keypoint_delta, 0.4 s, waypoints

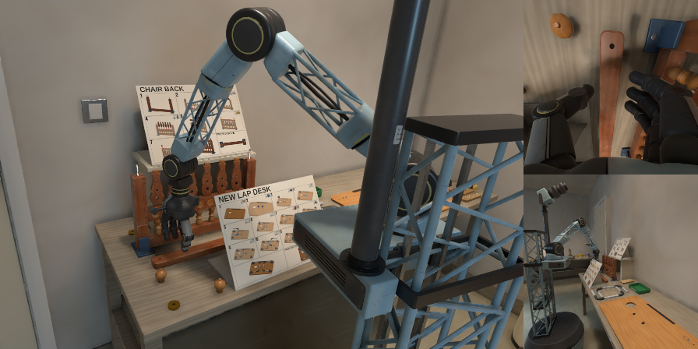R -241 648 1042, -4 100 6, -57 -7 82, 57, tips 0 -42 176, 30 38 178, 0 38 178, -30 39 178. Base. Camera 1469, 2 35 93, 100 -6 0

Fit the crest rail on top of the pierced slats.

R601534573502500496498500504t500500500i500500500m500500500r500500500 B500500500
